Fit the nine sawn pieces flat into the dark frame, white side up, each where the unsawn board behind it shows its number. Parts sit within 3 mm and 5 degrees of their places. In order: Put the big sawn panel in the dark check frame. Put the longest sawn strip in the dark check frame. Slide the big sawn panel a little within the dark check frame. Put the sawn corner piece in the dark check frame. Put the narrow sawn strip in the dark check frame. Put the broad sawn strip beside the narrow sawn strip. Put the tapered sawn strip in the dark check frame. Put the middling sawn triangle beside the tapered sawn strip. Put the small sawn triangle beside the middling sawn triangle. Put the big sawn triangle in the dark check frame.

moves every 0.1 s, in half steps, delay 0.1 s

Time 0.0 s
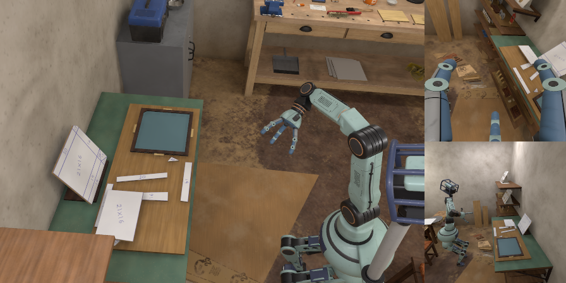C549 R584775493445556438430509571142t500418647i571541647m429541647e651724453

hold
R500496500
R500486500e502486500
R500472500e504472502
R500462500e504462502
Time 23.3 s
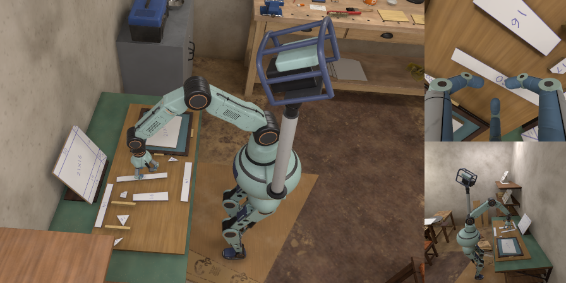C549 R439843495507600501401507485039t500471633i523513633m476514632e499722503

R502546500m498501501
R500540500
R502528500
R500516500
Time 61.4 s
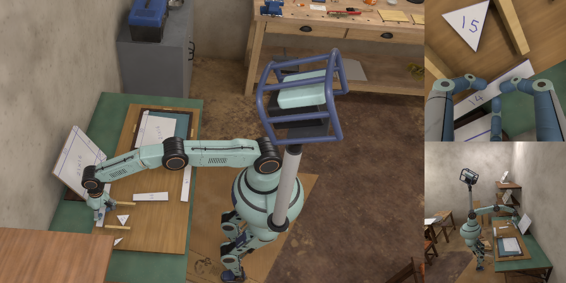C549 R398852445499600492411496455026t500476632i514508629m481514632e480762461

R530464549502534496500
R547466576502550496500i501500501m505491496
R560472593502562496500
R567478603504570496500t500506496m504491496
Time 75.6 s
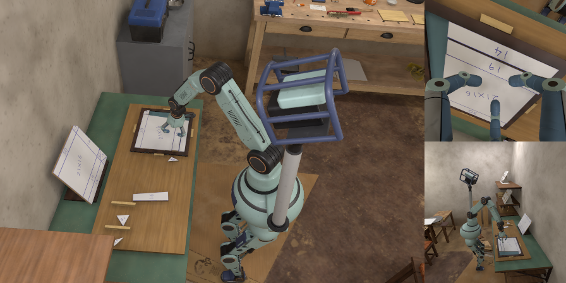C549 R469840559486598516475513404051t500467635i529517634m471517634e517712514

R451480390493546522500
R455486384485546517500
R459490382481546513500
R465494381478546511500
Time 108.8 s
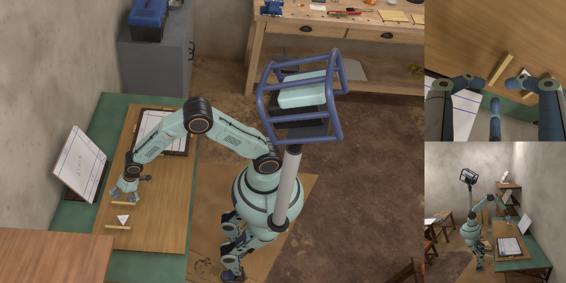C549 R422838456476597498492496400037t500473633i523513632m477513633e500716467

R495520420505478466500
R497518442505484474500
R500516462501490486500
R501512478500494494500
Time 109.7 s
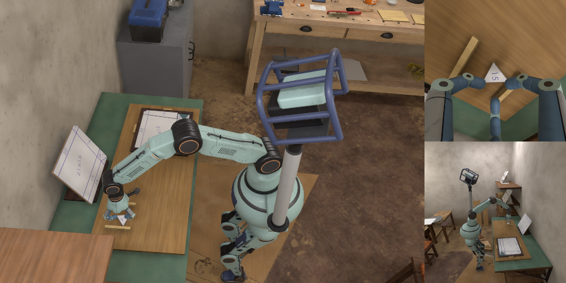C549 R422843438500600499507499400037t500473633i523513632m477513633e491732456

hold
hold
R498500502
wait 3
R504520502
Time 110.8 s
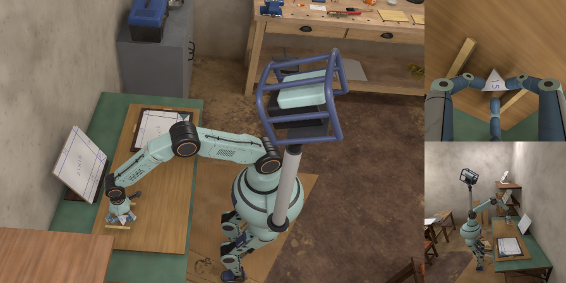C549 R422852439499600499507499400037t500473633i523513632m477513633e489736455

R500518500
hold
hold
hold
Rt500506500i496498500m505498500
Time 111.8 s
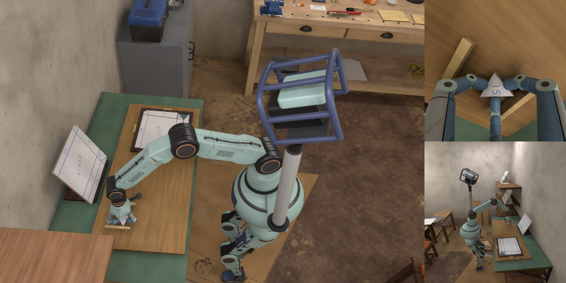C549 R422854439499600499507499400030t500478633i520512633m480512633e489737455

R500500500t500503498
R500496500i494497497m506497497
R502488504500502500500t500504498
R504478508500504500500i493496496m507496496
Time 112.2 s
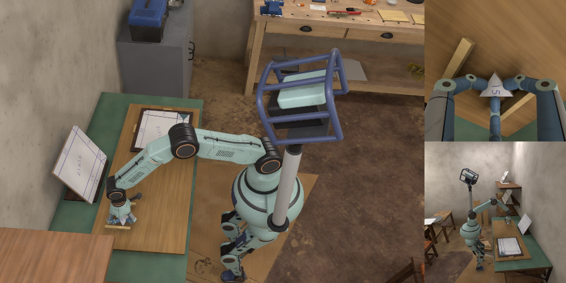C549 R422854439499600499507499400029t500477632i520511632m480511633e489737455

R509472526500510500500t500505498m508496496
R516472549500518500500t500506497i492495495m509496495
R525474573500528498500
R532476595500538498500
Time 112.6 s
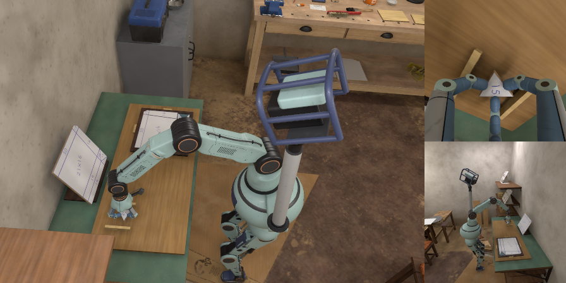C549 R424848444499600499500499400029t500478633i520511632m480511632e491731459

R537480609502542500500
R541484616502546500500
R543488620500548498500
R541490622500548498500
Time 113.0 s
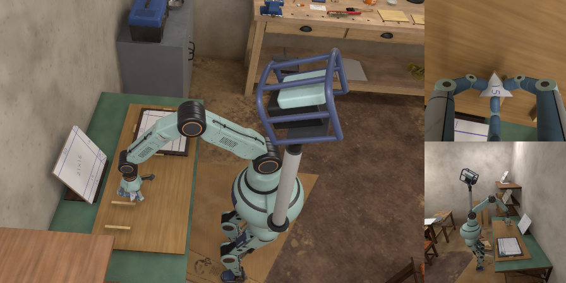C549 R434844470499600500464499407029t500478633i520511632m480511632e497720474

R541492624500548500500
R543494620502546500500
R541496620502546498500
R541498620502548498500
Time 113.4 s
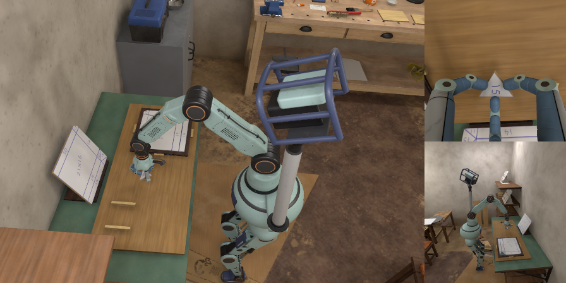C549 R443842497499600500434499425029t500478633i520511632m480511632e502715487

R541498622502548500500
R543498624500548500500
R543500620500548500500
R541502620502548498500
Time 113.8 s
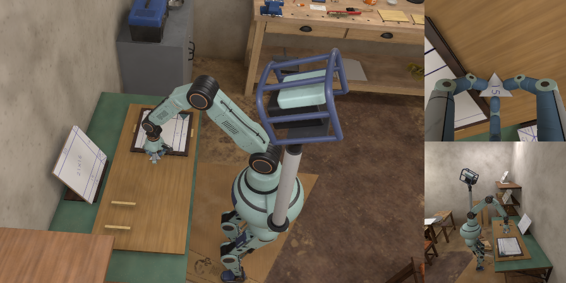C549 R453842524499600499411499454029t500478633i520511632m480511632e506715501

R543502622502548498500
R543502624502548500500
R543504622502548500500
R541504620502546500500
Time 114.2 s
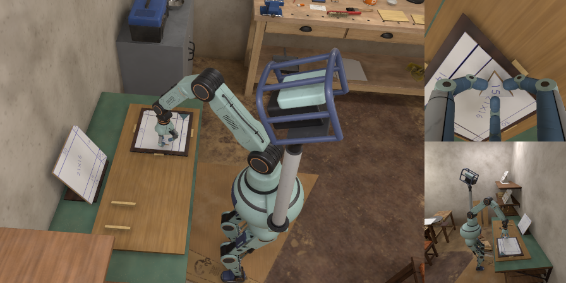C549 R461842547500600500401500485029t500478633i520511632m480511632e509717511

R541506620502546500500
R541508622500548500500
R541510620500548500500
R539512616502546500500
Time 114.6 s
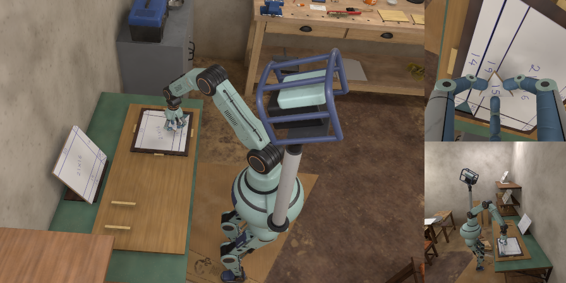C549 R471843577500600499403500525029t500478633i520511632m480511632e515726529

R536512603502540500500
R530512581502532500500
R521514561502524500500
R514516541502516500500
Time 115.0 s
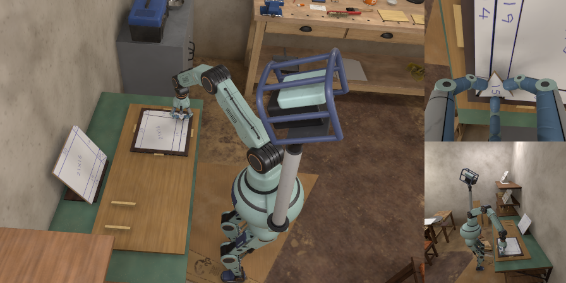C549 R479846598500600500414500551029t500478633i520511632m480511632e519735539

R507512522502508500500
R502506508
hold
hold
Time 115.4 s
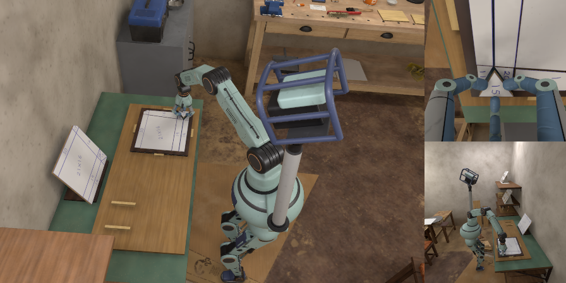C549 R480848602500600500417500555029t500478633i520511632m480511632e519737541

R500502500502500500500
R500506498504500498500
R500508498
R500508498
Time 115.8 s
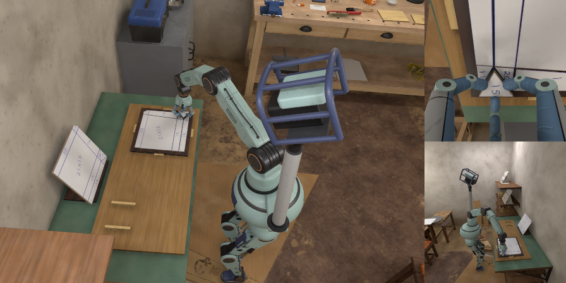C549 R480849602500600502417499555029t500478633i520511632m480511632e519737541

R502506498498500500500
R500506496496500500500
R500506498494500500500
R500506500494500500500
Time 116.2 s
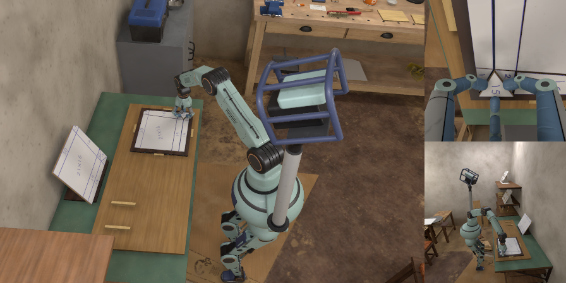C549 R480850601501600501417500555029t500478633i520511632m480511632e518738541

R500504502496500500500
hold
Ri492494495m510497495
hold
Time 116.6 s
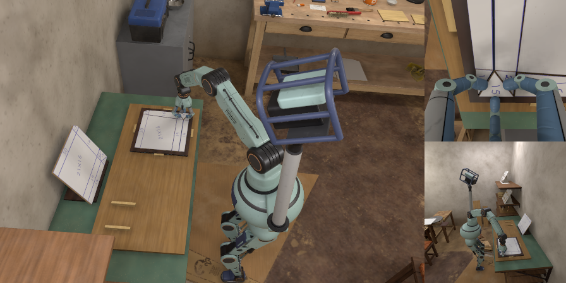C549 R480851601501600498417502555029t500478633i520511632m480511632e518740542

Rt500504498i494495497m507498497
R500498500t500501499i498498499m502499499
Rt500499500i501501500m499500500
R500498500t500497500i503502500m497502500
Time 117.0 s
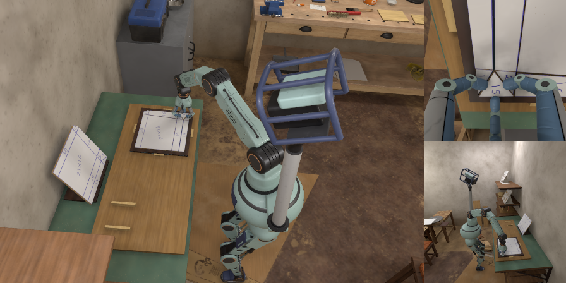C549 R480851601501600498417502555029t500477633i520511633m481511633e518740542

R500498500t500494500i505503500m495503500
R500496500t500490503i512507507m487507507
R500492500t500489506
R500484500
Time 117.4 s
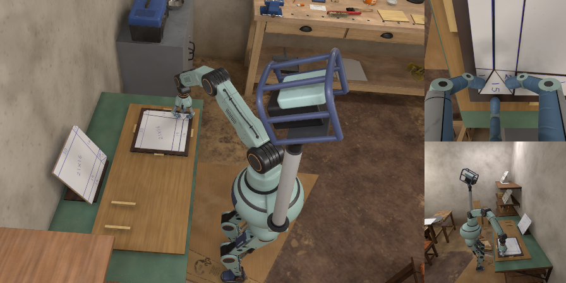C549 R480850601501600498417502555042t500471633i526515635m475514634e518739542

R500472500500500502500
R500454500510500508500
R500438502521500515500t500499500m500501500
R496420502533500525500
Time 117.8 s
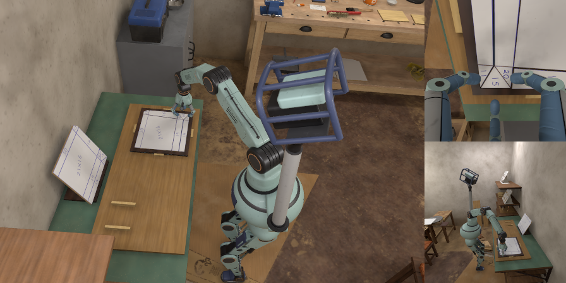C549 R480844601498600501417498555058t500464639i533519639m467518639e520734540

R494410506539500530500
R494414508537500528500t500499501
R492430510533500525500
R492450508525500519500
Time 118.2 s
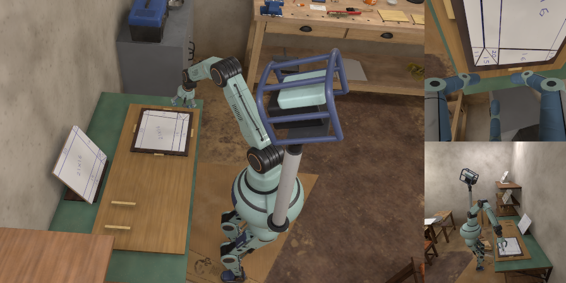C549 R479826603479594527420467551059t500462639i533519639m467519639e527714528

R496464508517500513500
R498482504508500506500
hold
hold
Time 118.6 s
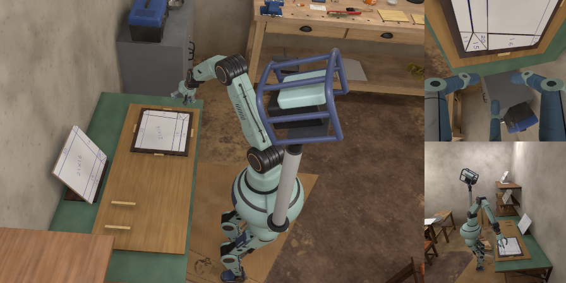C549 R477818605469587539424453545059t500462640i533519639m467519639e531708523

hold
hold
hold
hold
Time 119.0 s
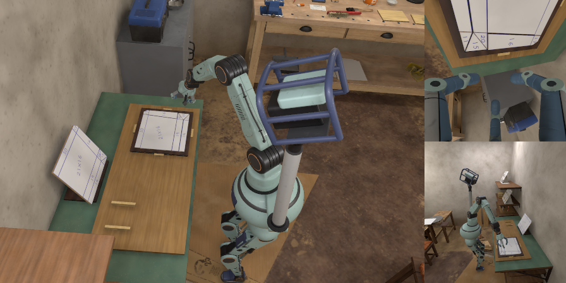C549 R477818605469587539424453545059t500462640i533519639m467519639e530708523

hold
hold
hold
hold
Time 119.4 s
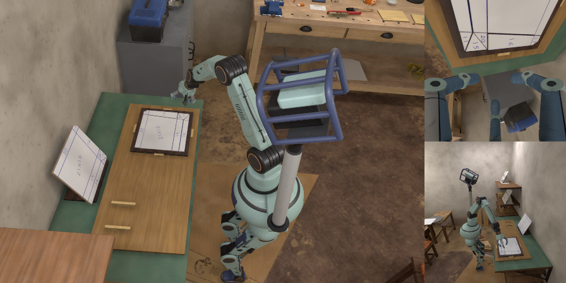C549 R477818605470587539424453545059t500462640i533519639m467519639e530708523

done
